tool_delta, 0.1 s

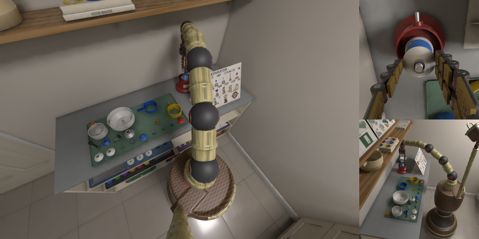R 45 613 872, -1 100 0, 45 1 -89, 56. Base. Camera 821, 0 85 53, 100 0 0

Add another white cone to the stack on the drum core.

R500500502500500500495
